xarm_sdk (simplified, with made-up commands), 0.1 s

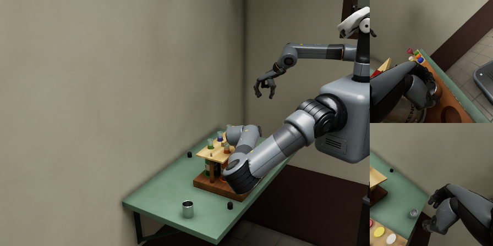R 615 -176 259, 0 0 -100, 96 29 0, 43, tips 17 17 123, 26 77 125, 6 77 124, -13 40 66. L 410 122 60, 1 0 -100, -16 99 0, 36, tips 17 -21 123, 26 -73 125, 6 -73 125, -14 -43 56. Base. Camera -596 1237 960, 73 -55 -41, -62 -78 -5
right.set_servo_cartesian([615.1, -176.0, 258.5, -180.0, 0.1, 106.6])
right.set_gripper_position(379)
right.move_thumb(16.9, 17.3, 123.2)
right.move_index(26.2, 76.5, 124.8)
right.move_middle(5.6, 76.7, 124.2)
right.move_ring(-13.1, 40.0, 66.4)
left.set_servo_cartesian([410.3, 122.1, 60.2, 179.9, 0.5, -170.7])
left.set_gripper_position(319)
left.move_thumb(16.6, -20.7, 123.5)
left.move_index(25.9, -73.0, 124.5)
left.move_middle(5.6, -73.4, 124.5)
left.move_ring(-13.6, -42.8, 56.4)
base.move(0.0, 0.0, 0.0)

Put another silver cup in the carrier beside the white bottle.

right.set_servo_cartesian([627.4, -172.3, 230.5, -179.9, 0.1, 105.5])
right.set_gripper_position(496)
right.move_thumb(16.9, 10.0, 123.2)
right.move_index(26.8, 82.6, 124.7)
right.move_middle(5.6, 82.6, 124.1)
right.move_ring(-13.3, 40.2, 65.7)
left.set_servo_cartesian([410.5, 122.0, 58.2, 179.8, 0.4, -170.7])
left.set_gripper_position(336)
left.move_thumb(16.6, -19.2, 123.5)
left.move_index(25.9, -73.7, 124.4)
left.move_middle(5.6, -74.1, 124.3)
left.move_ring(-13.5, -42.1, 56.4)
base.move(0.1, 0.0, 0.0)
